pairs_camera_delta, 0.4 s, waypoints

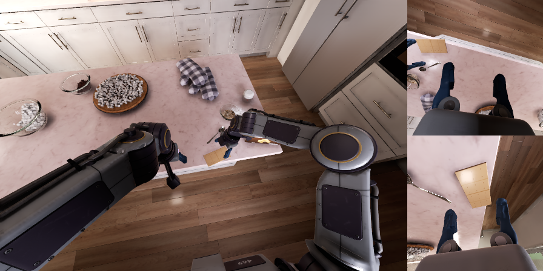R 85 58 630, -28 55 79, 41 81 -42, 72. L -107 84 440, 0 45 89, -99 15 -8, 72. Base. Camera 666, 0 -45 -89

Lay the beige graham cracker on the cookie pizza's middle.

R: position x=-18 y=+44 z=+50 rotation rx=+0.7 ry=-0.1 rz=+0.1 | L: position x=+0 y=+0 z=+0 rotation rx=+0.0 ry=+0.1 rz=+0.0
